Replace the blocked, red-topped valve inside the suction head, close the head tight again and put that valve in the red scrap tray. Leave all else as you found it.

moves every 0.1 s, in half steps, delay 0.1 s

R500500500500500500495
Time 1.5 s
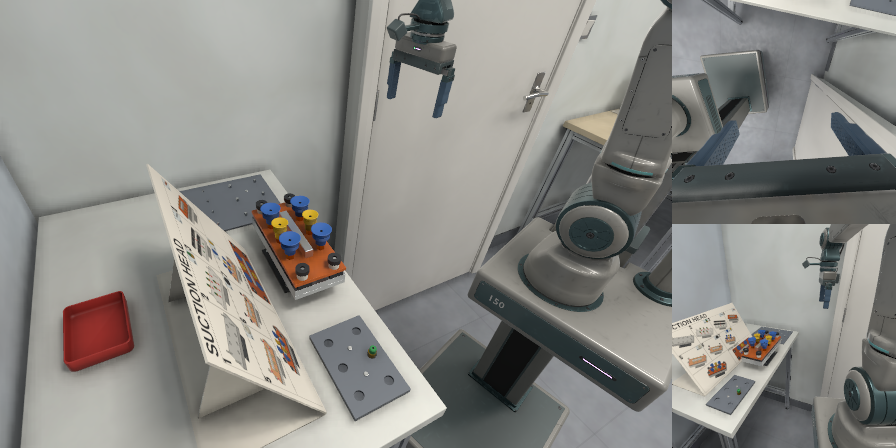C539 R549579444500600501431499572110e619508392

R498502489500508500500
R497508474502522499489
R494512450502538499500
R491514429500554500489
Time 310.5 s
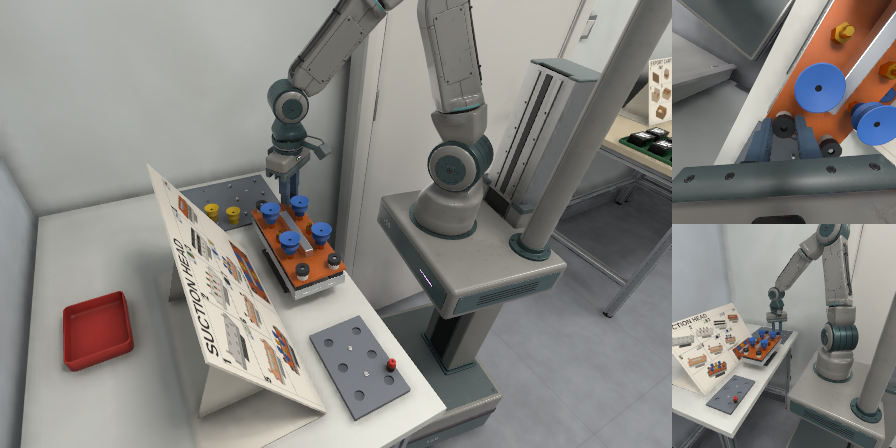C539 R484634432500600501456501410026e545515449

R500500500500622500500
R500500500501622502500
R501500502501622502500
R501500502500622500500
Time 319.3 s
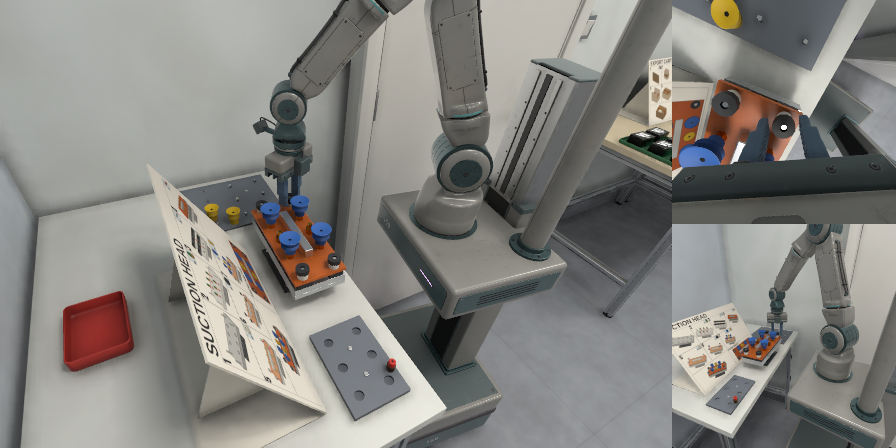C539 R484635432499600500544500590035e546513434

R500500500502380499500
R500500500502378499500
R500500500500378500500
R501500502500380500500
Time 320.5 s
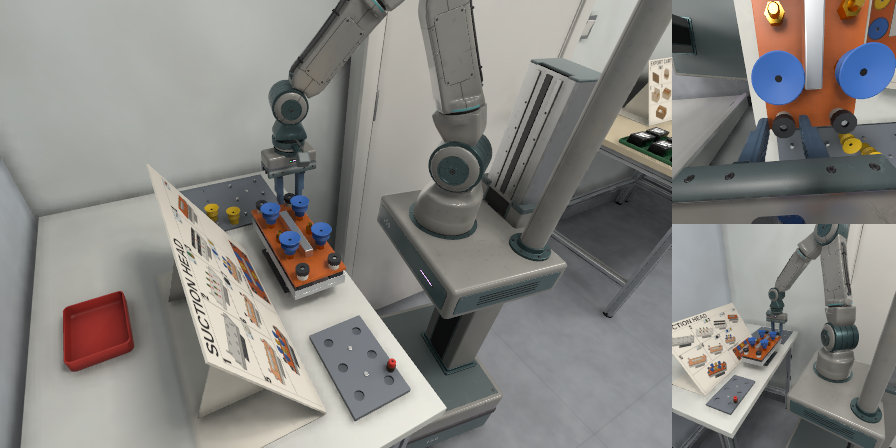C539 R484635433500600500419500442035e545514446

R500500500500394500465
R500500500500476500500
R500500500500566500500
R500500500500614500500
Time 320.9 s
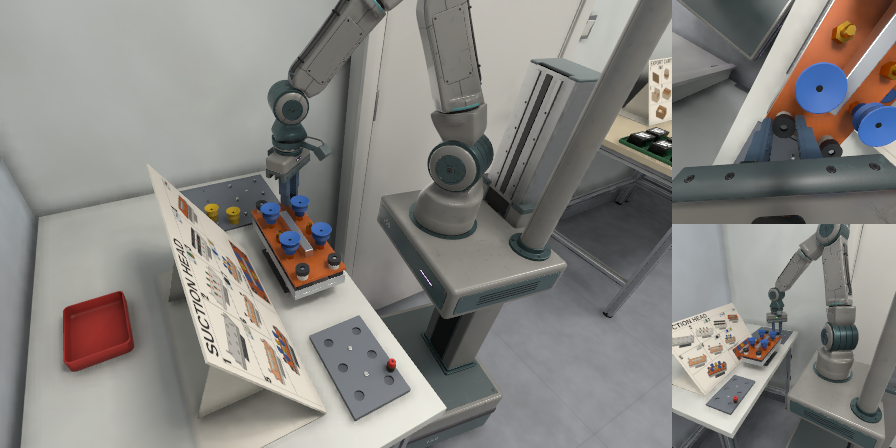C539 R484635433500600501450500414026e545515449

R500500500500624500500
R500500500500622500500
R500500500500620500500
R500500500500622500500
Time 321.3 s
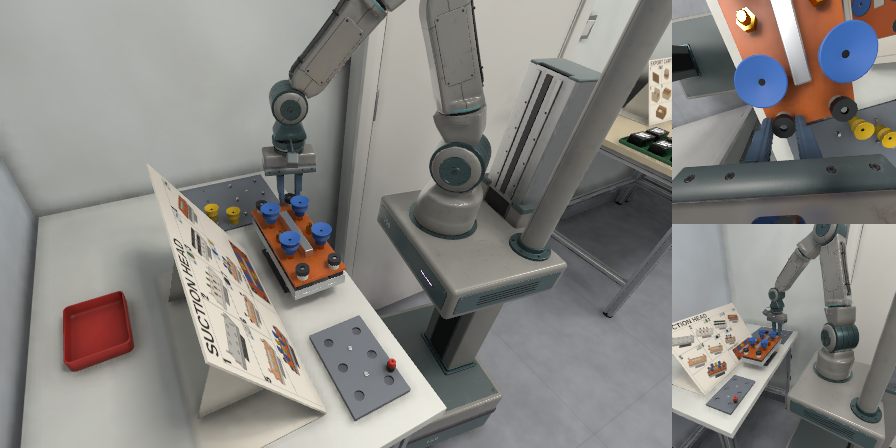C539 R484635433500600500401500484026e545514444

R500500500500622500500e502498487
R500500500500622500500
R500500500500620500500
R500500500500620500500
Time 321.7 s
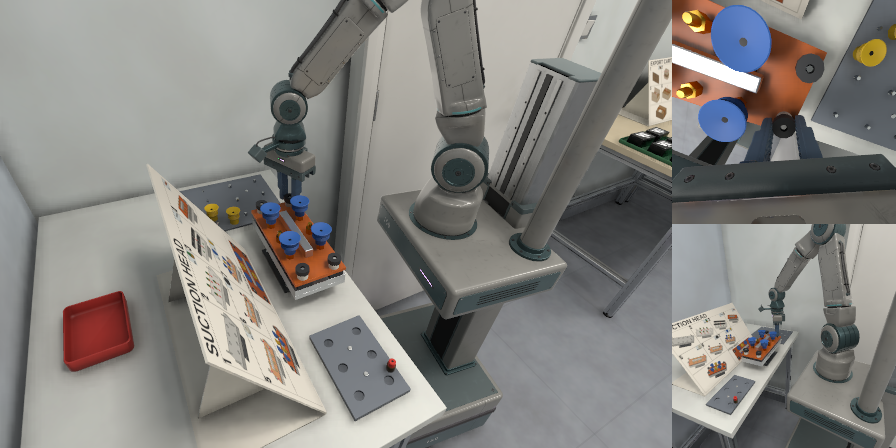C539 R484635432500600500425500566026e545513440

R500500500500622500500
R500500500500622500500
R500500500500622500500
R500500500500620500500
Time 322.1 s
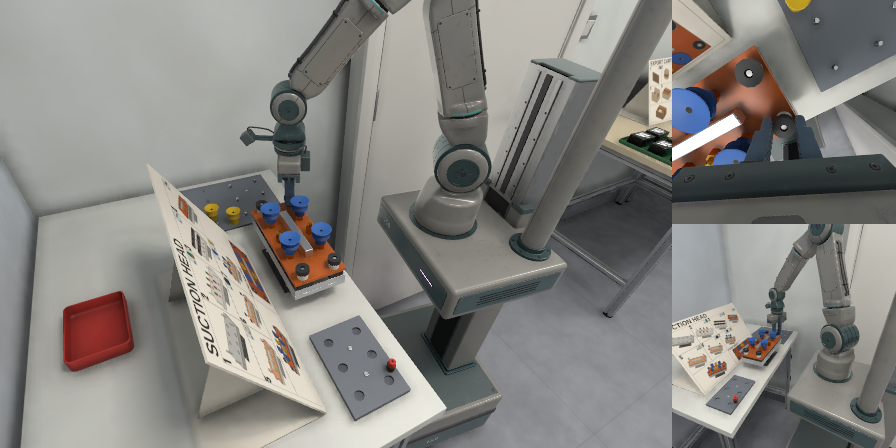C539 R484635432499600500504500600026e545513437

R500500500500622500500
R500500500500622500500
R499500503500622500500
R499500503500620500500
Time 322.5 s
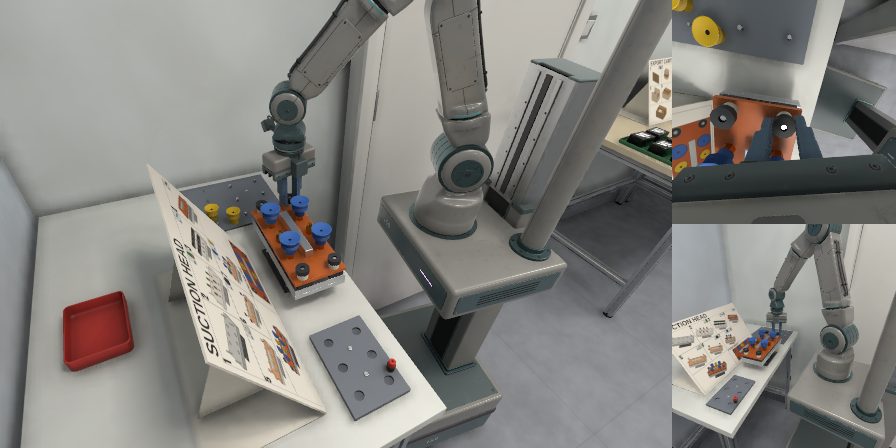C539 R484635432499600500580500560026e546513433

R499500503500622500500
R499500503500622500500e500500493
R500500500500622500500
R500500500500622500500
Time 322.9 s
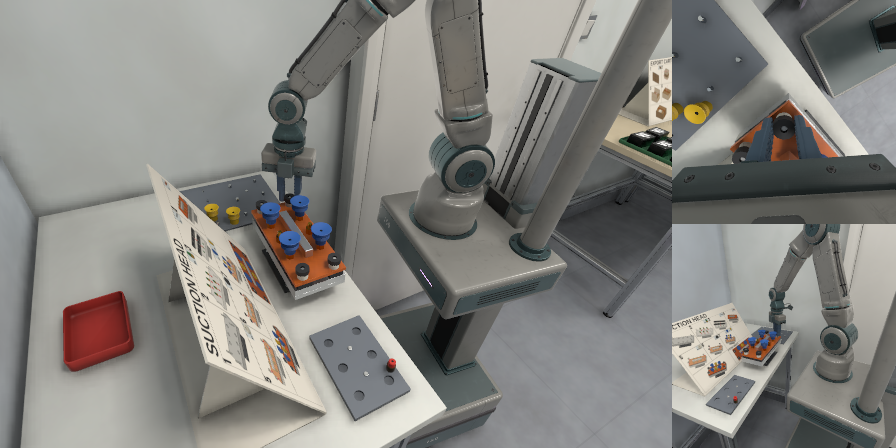C539 R484635433500600500598500478024e545513430

R499500498500616500500
R499500498500576500500
R500500500500532500500
hold
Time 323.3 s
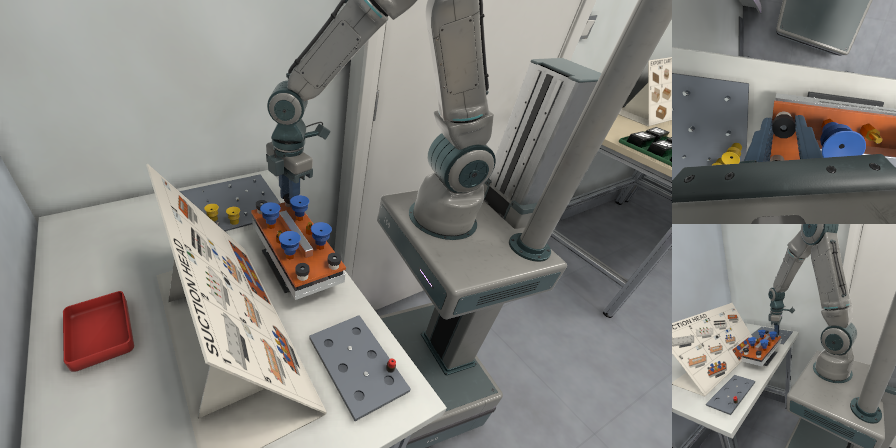C539 R484635432500600500565500424026e545513428

hold
R500500500500504500512
hold
R500496500
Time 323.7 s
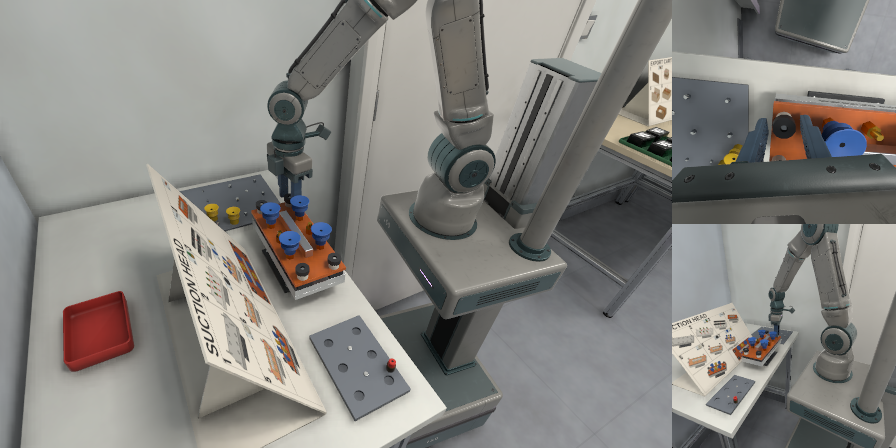C539 R484635432500600500563500423038e545513428

R500476500501496502500
R494456501501486502500
R466460506500462500500
R433478509500440500507
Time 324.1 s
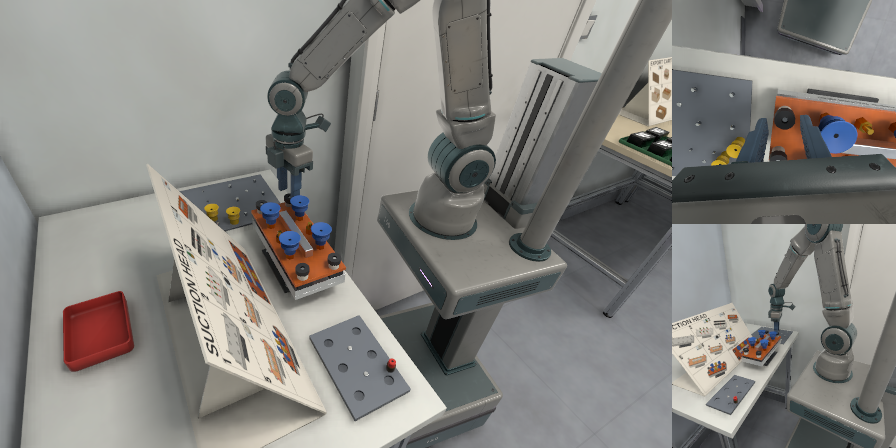C539 R483629432499600500569501427038e549512428

R406502513501428497500
R393518516500426500500
R387530517500426500500
R387538517500426500500
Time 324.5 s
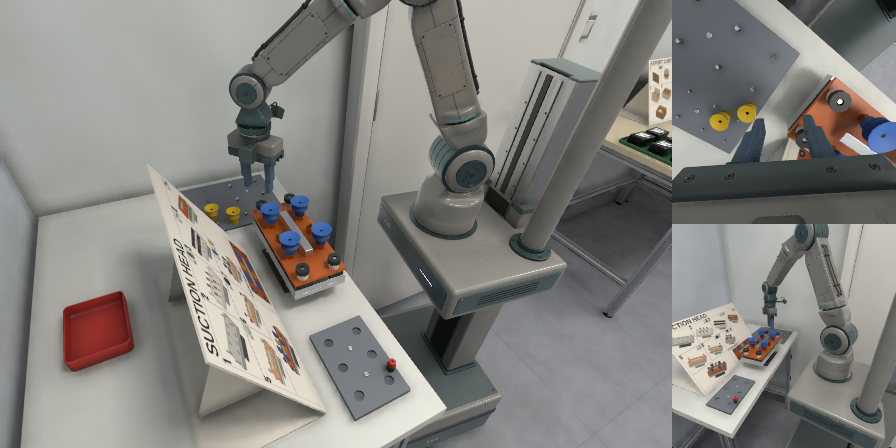C539 R463630435500600500596500471045e536517429

R391544515500426500500
R398548515499426503500
R417544513499426503500e432558535
R441536509499432503500e450546534
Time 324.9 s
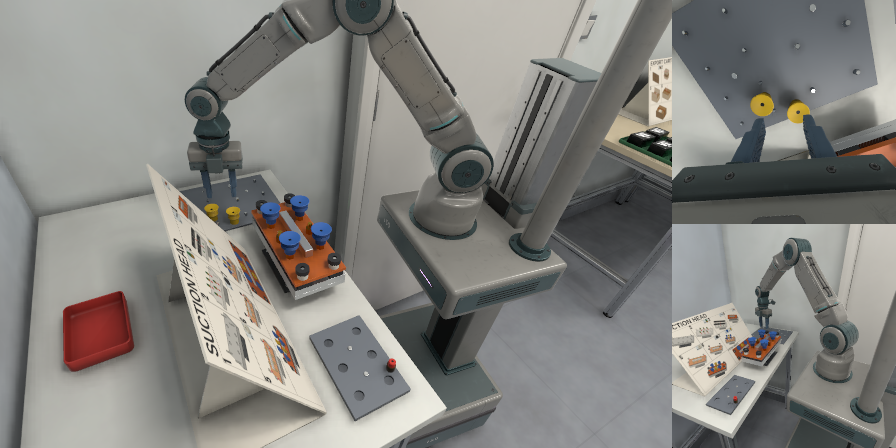C539 R441639439500600500597500524045e516530433

R468522505501456502500
hold
hold
hold
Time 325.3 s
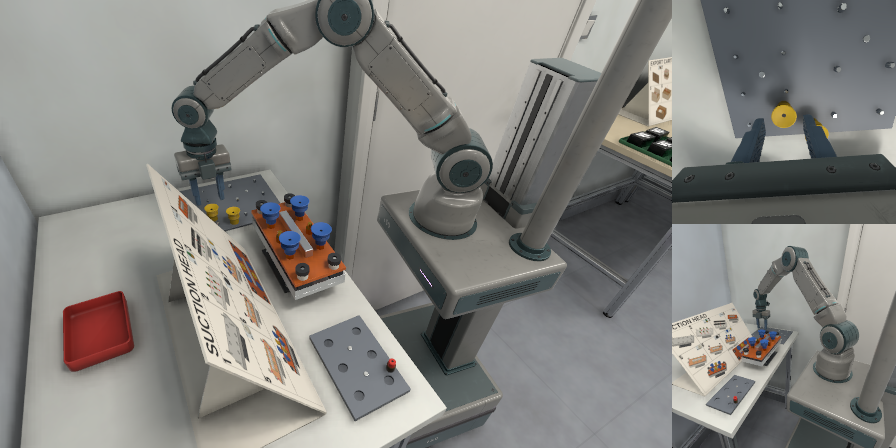C539 R435643439499600501587500549045e509536437

R500520500
R502540499
R502548499
R500540500
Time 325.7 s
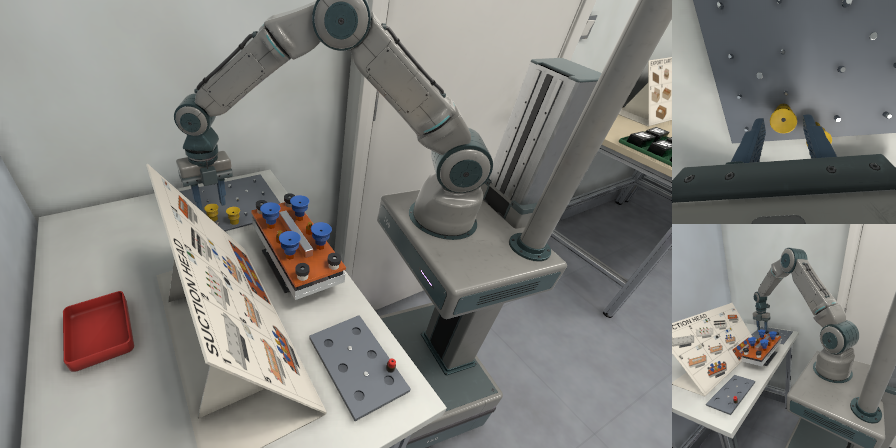C539 R435648439499600501587500549045e508538437

R500524500
R500510500
hold
hold
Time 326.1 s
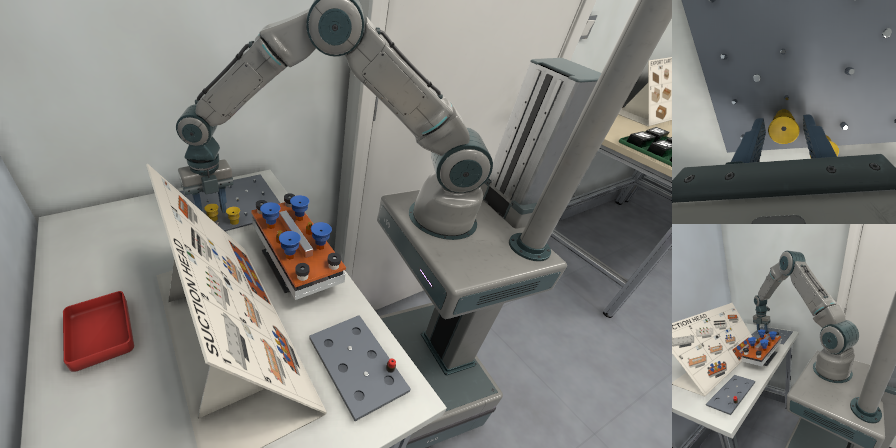C539 R435652439499600501587500549045e506541437

R500498500499500498460
R500498500499500498460
R500500500500500500464
hold
hold
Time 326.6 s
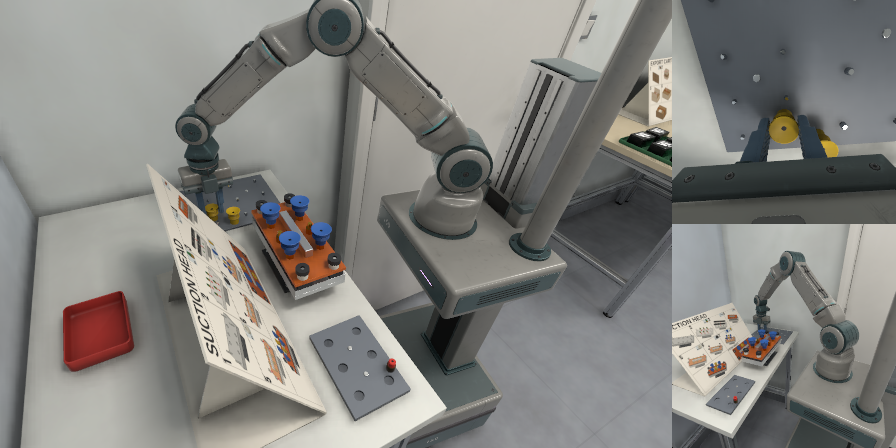C539 R435652439500600500587500549032e505541437

hold
R500472500
R502440499
R509406492
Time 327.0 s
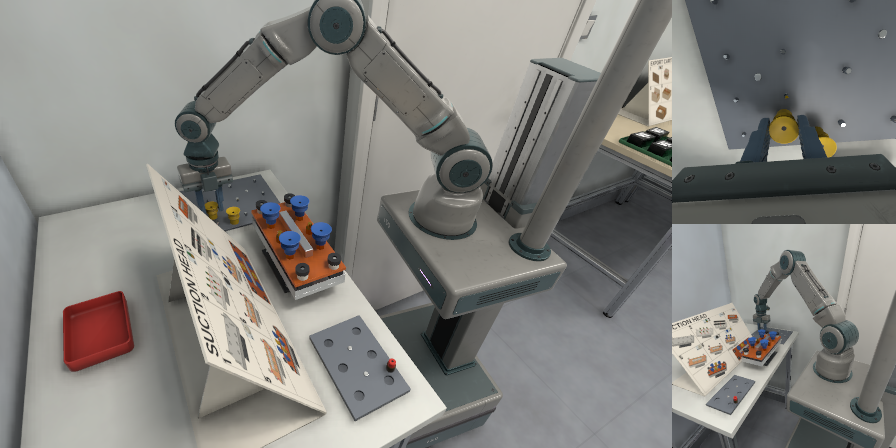C539 R435649439500600501587500549031e506540437

R519390484
R531386473
R543394463
R559410450
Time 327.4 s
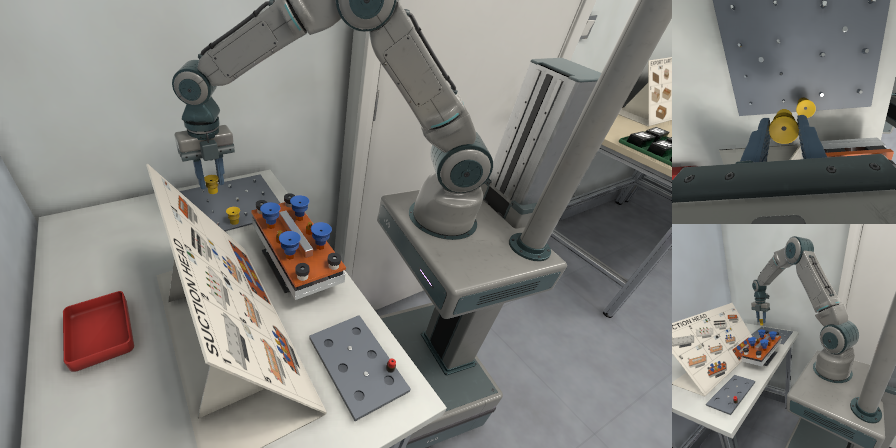C539 R440626435499600501587500548031e517529435

R571426440
R583448431
R588466425
R591488422
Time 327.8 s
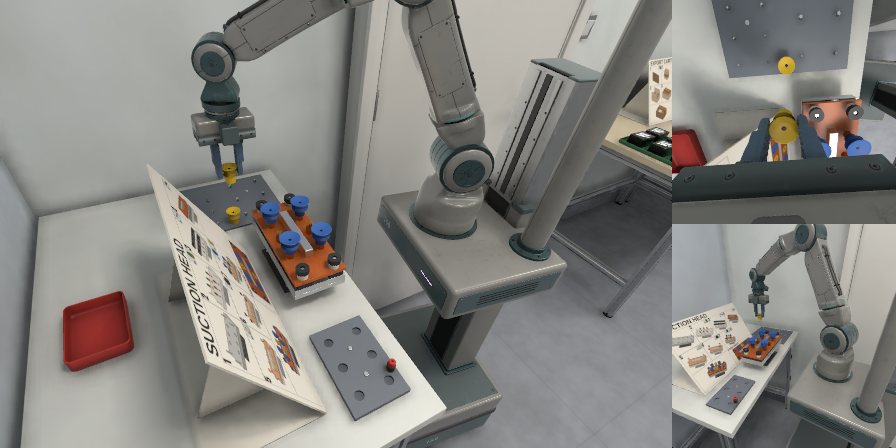C539 R456612422499600501587500548031e534518431

R593508421
R588532425
R581546432500500500500
R560550451
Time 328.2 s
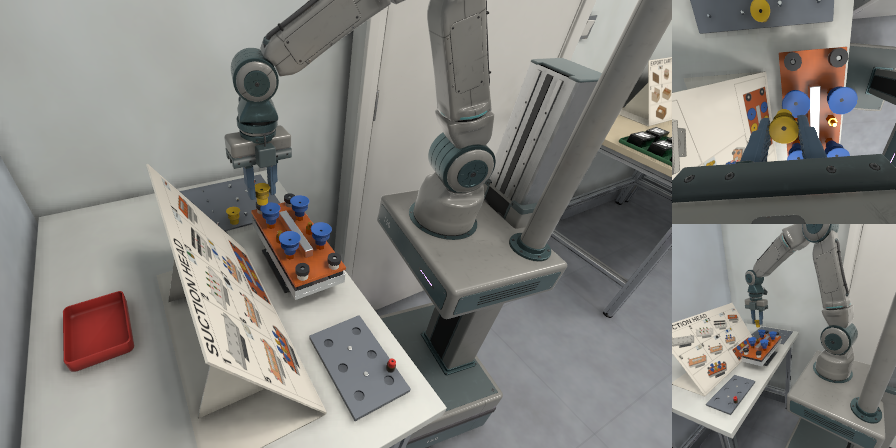C539 R475616406499600501587500549031e547513427

R539542468
R519526484
hold
hold
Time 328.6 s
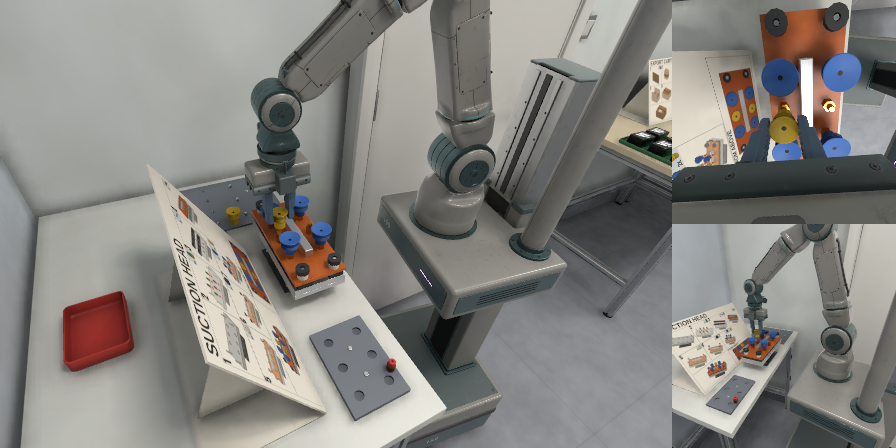C539 R482623400499600501587500549031e549512425

hold
R500510500501500502500
R500522500
R500528500
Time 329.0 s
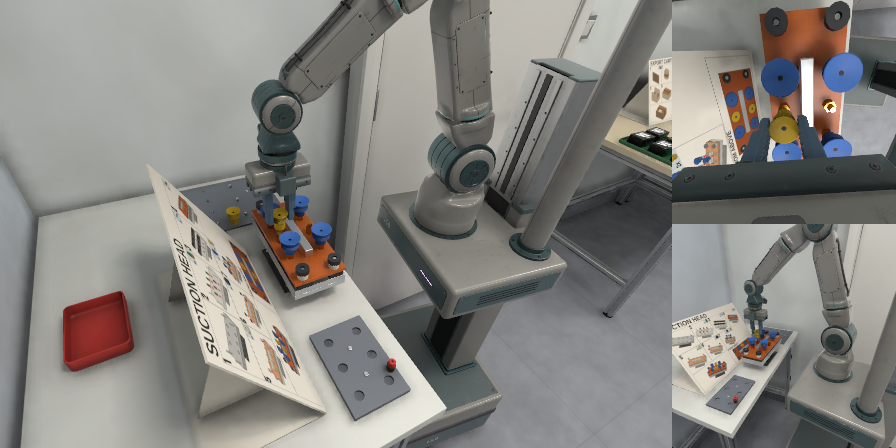C539 R482624400499600501587501549031e548512424

R498526501501500502500e482506501
R500524500
R500522500
R500514500
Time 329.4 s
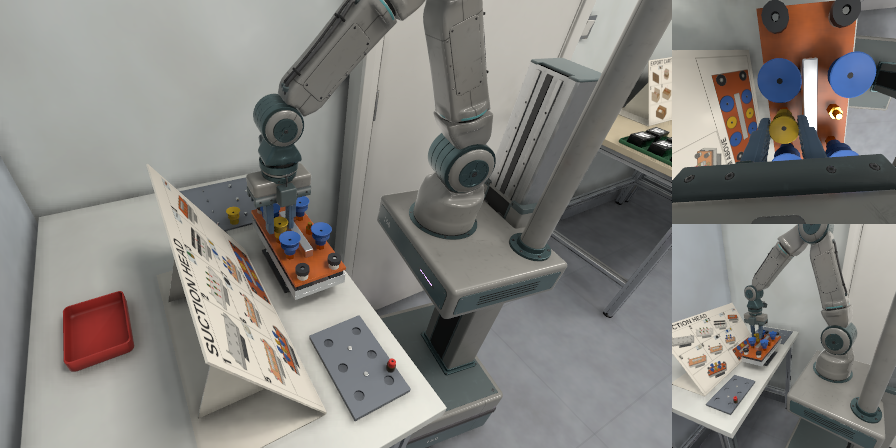C539 R482629400498600501587501549031e545514424

hold
hold
R500506500
R500500500
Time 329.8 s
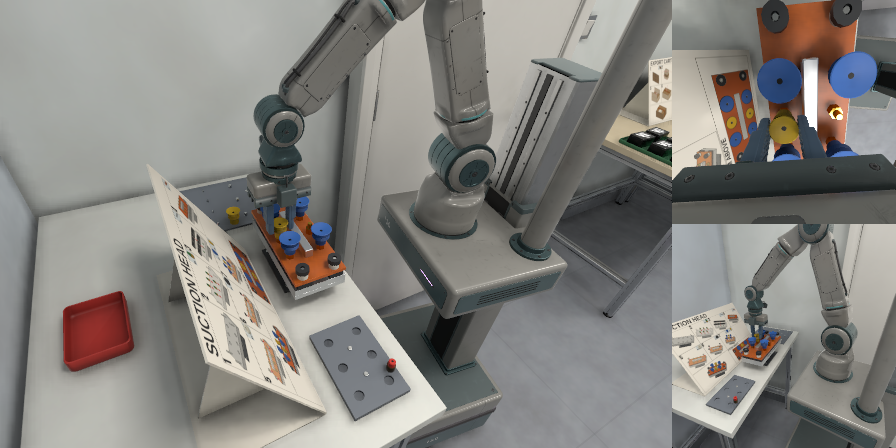C539 R482630400498600501587502549031e545514424

R500498500
R500496500
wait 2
R500498500500500500514
hold
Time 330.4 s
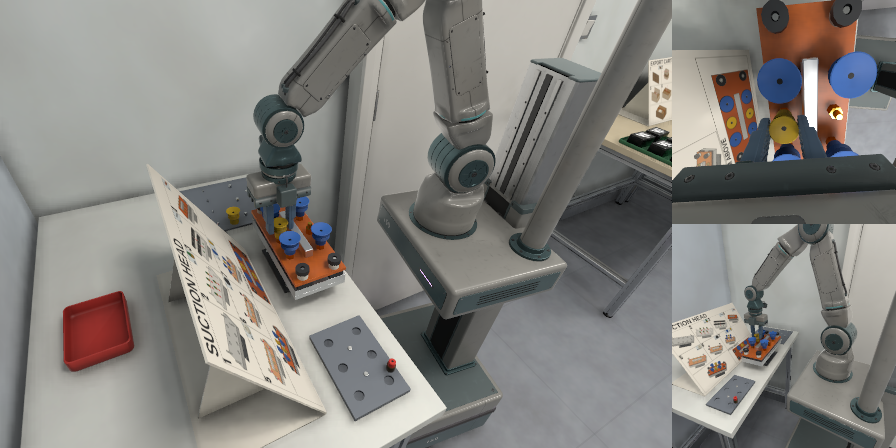C539 R482630400498600501587501549031e545514424

R501500502
hold
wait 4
R500476500
R497454502
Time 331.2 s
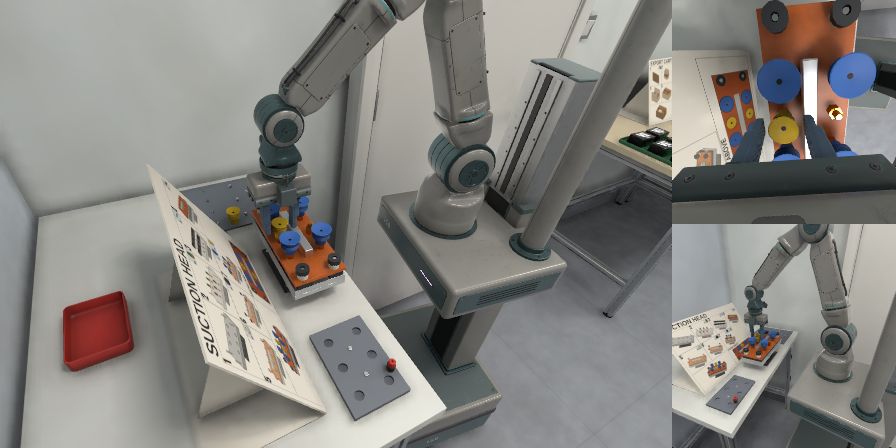C539 R482629400498600501587501549045e545513424

R486446515
R471456533
R448478558499500498500
R434500578
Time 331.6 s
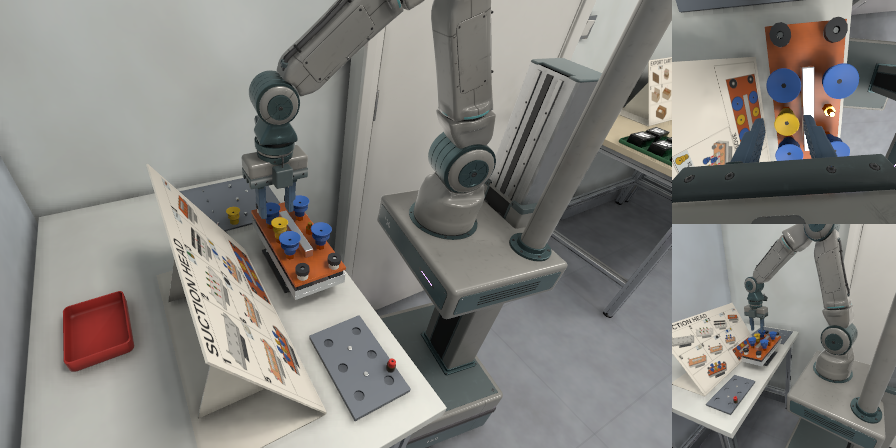C539 R479620403497600501587502549045e549512426

R426520587
R426532584
R430544578500500500500
R436556572
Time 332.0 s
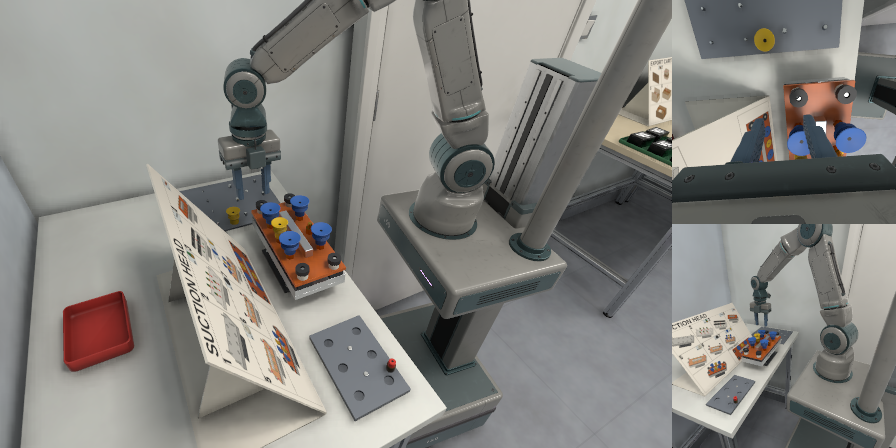C539 R464622420499600501587501549045e538516430

R441568566500500500500
R450572557
R465564539500500500500
R479550524e463530519
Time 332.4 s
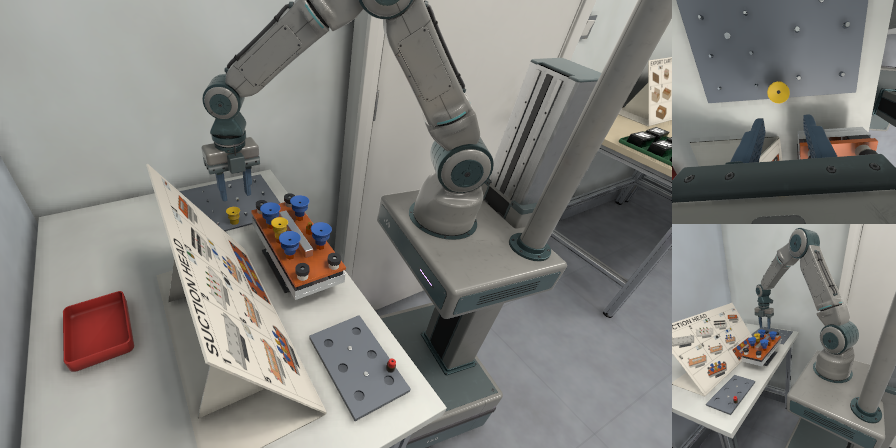C539 R452636434499600501587500549045e523525434

R492528509
hold
hold
R500498500
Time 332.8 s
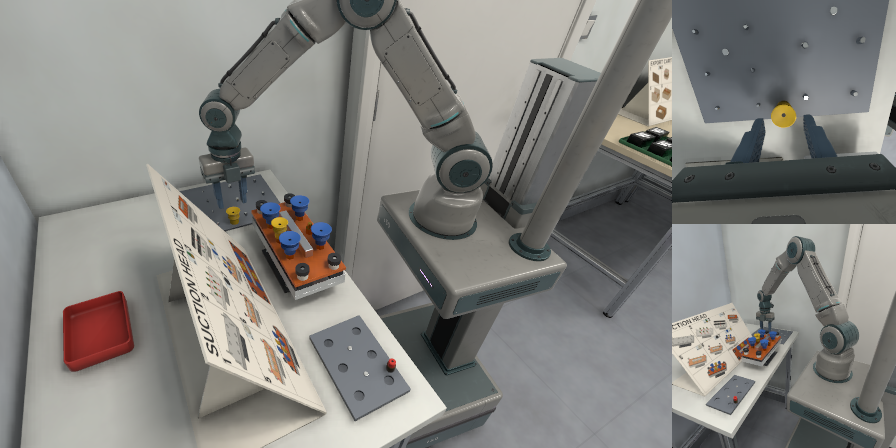C539 R449643437499600500587500549045e518529437

hold
hold
R500520500
R500542500
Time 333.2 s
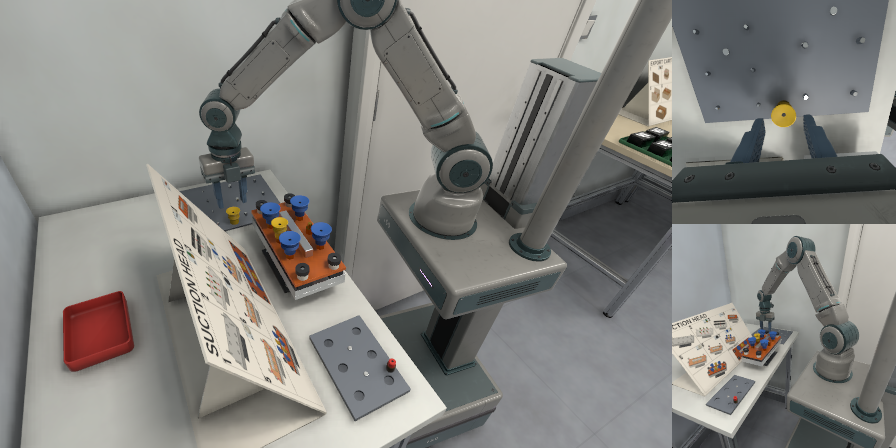C539 R449643437499600501587500549045e518529437

R500550500
R500540500
R502522499
hold
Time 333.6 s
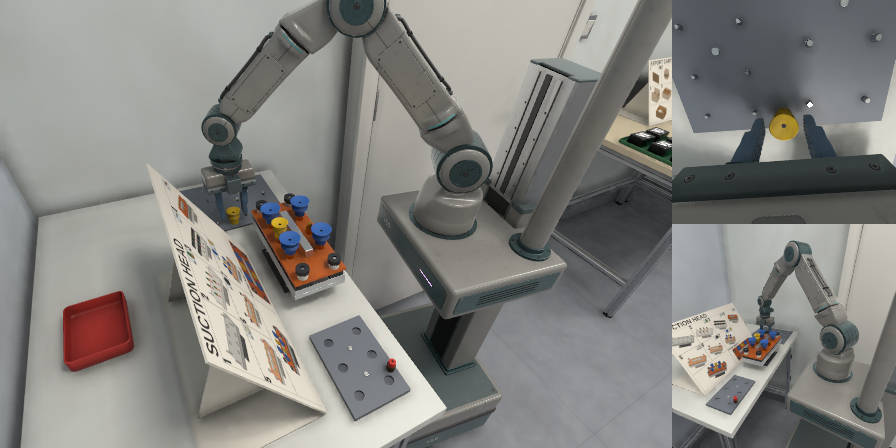C539 R449651437499600501587500549045e513533437

hold
R500500500500500500460
R500500500500500500460
R500500500500500500467
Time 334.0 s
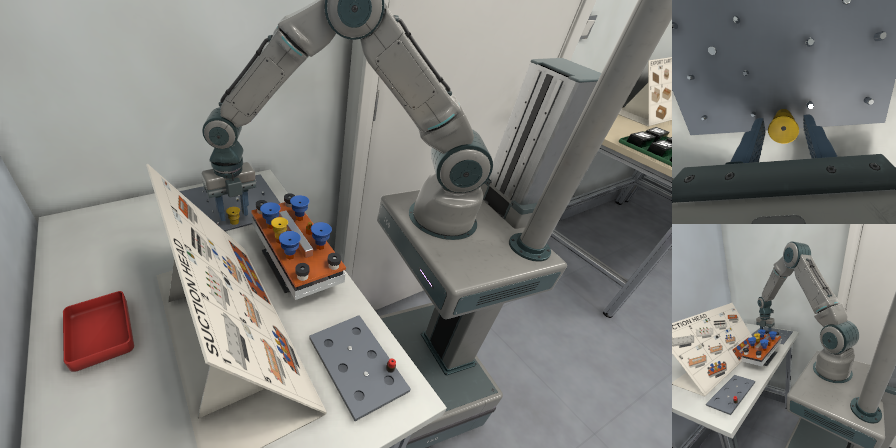C539 R449652437499600501587500549034e513533437

hold
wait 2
R500472500
R500440500
R500406500
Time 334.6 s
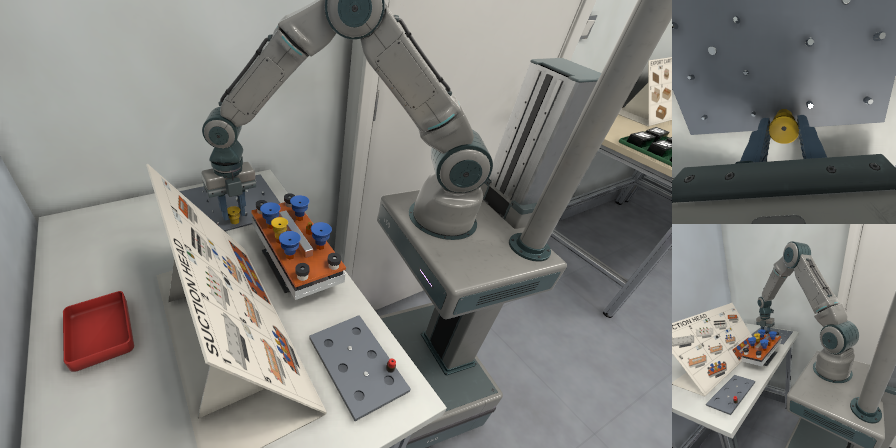C539 R449651437499600501587500549031e514532437

R500388500
R505378497
R519382489
R547402470
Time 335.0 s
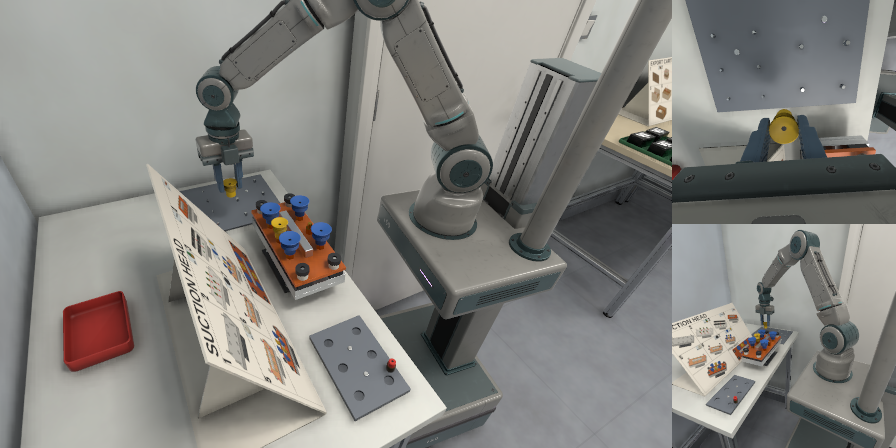C539 R449628437499600501587501549031e525524436

R577428453
R598458441
R604480437
R605498434
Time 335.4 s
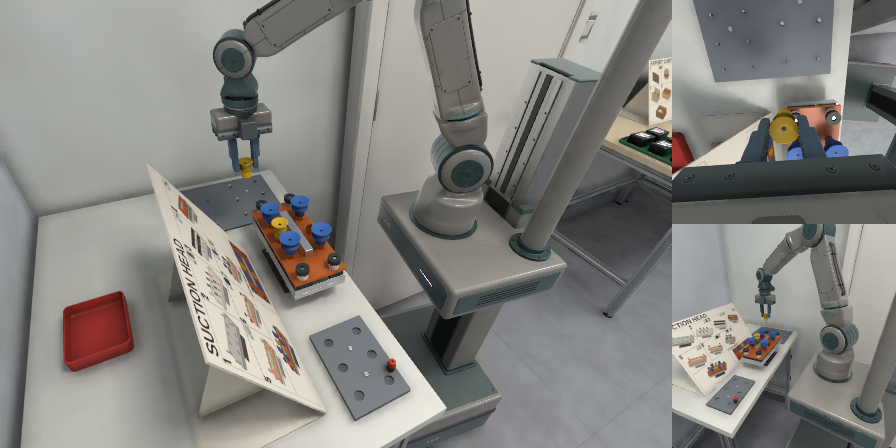C539 R461613430499600501587501549031e543514432

R605512434
R602530436
R594544443
R572548456
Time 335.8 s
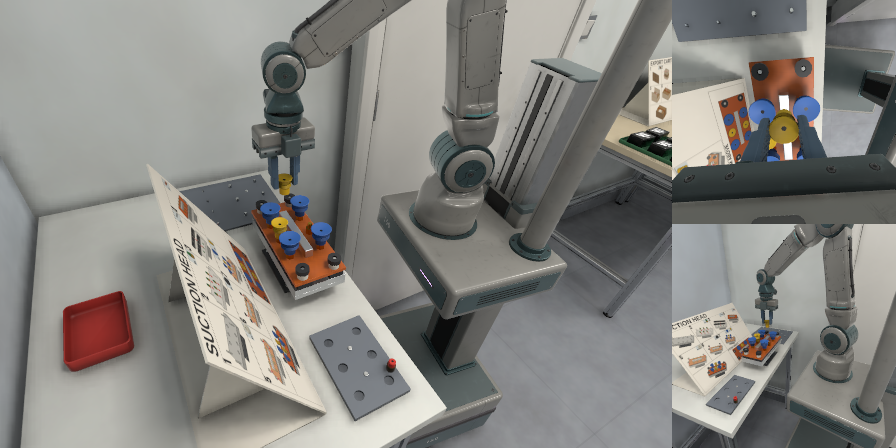C539 R486615415499600501587501549031e559509430

R548542472
R524526486
hold
hold
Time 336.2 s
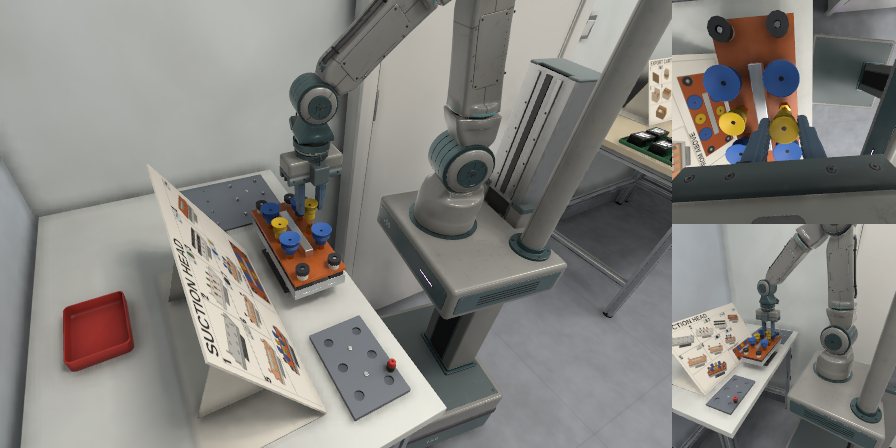C539 R497623408499600501587500549031e562509429

hold
R500512500501500502500
R500522500
R500526500503500501500
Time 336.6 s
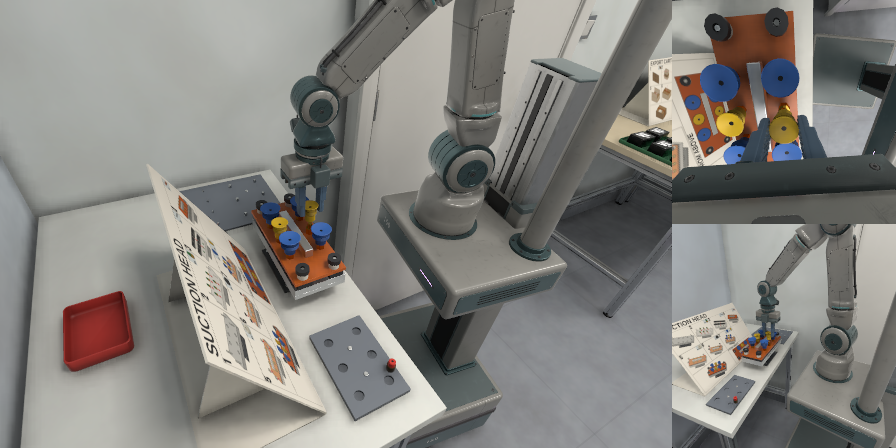C539 R497625408498600501587501549031e562509429

R500524500
R500524500
R500522500
R500514500
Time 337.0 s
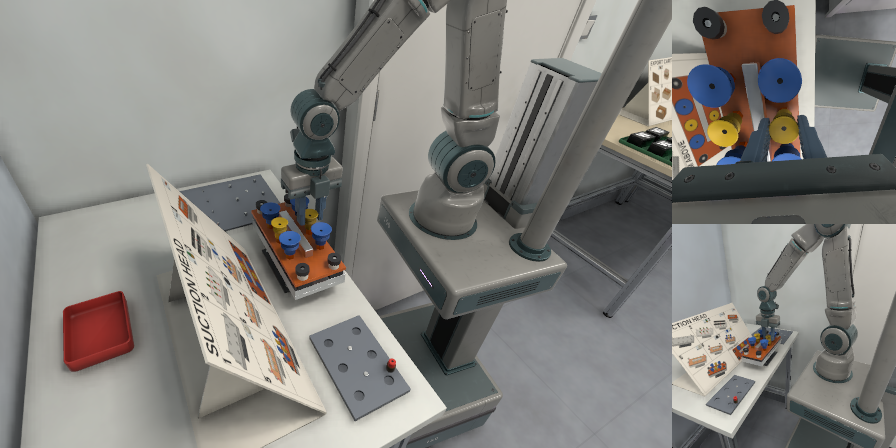C539 R497630408498600502587501549031e558510428

hold
hold
R500506500
R500500500
R500498500
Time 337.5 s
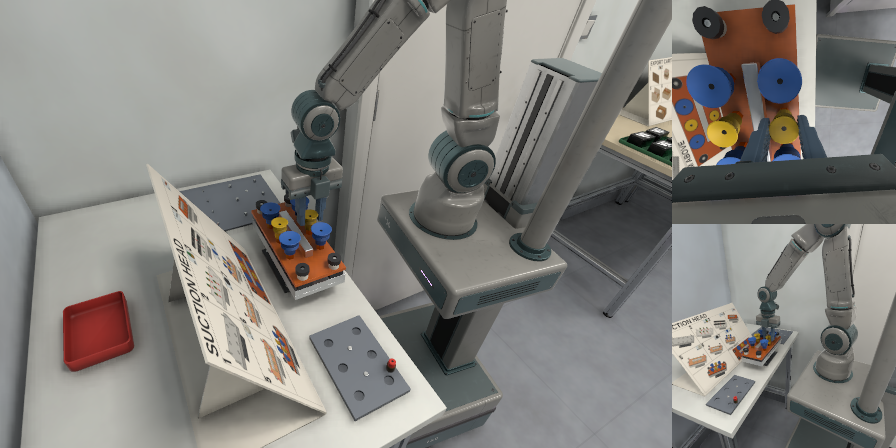C539 R497630408498600501587501549031e557510428

R500496500
hold
hold
R500498500502500499514
hold
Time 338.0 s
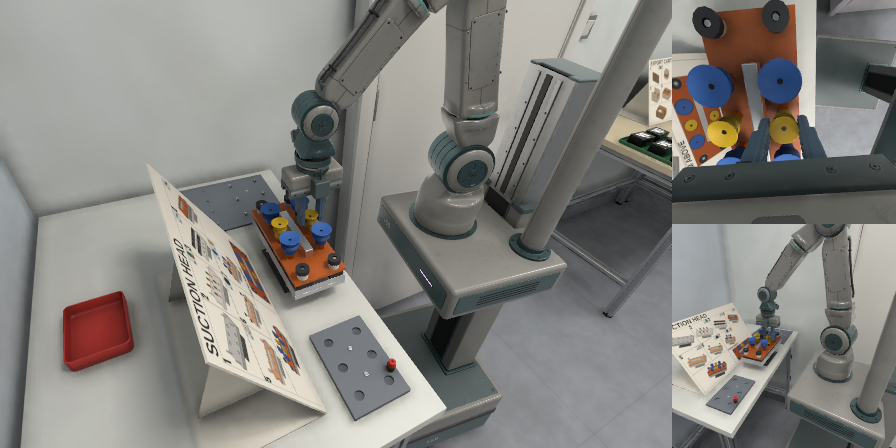C539 R497630408498600502587501549037e558510428

hold
hold
hold
hold
R501478502
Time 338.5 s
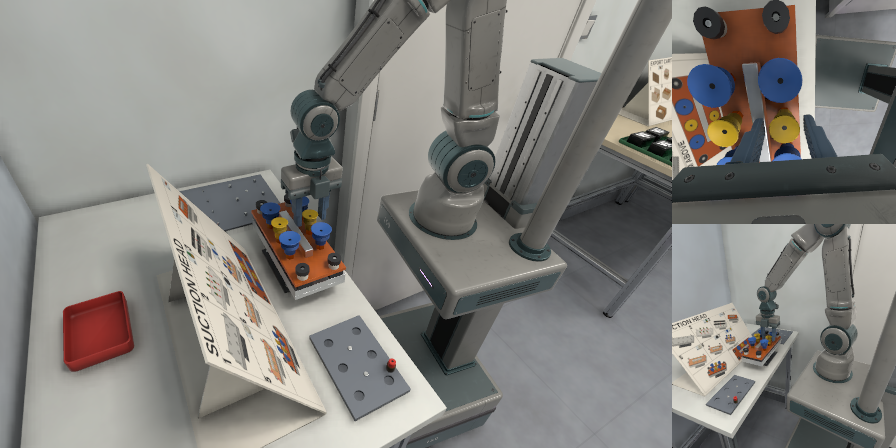C539 R497629408498600502587501549045e557510428

R502456499
R511452482
R520464463
R536486435
